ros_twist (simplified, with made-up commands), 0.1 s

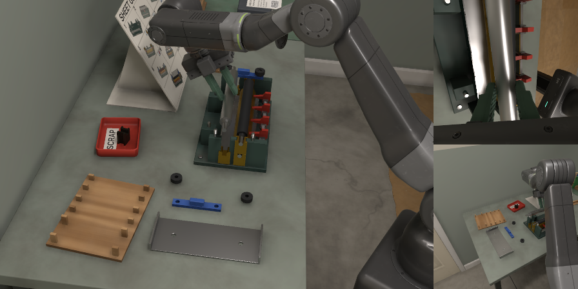R 623 -37 146, -47 -22 -86, -72 -46 51, 25. Base. Camera 2 912 901, 44 -64 -63, -80 -59 5

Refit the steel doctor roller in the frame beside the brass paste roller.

twist: {linear: {x: 0.000, y: 0.000, z: 0.000}, angular: {x: 0.00, y: 0.00, z: 0.00}}
gripper: {position: 0.000}
cmd_vel: {linear: {x: 0.000, y: 0.000}, angular: {z: 0.00}}
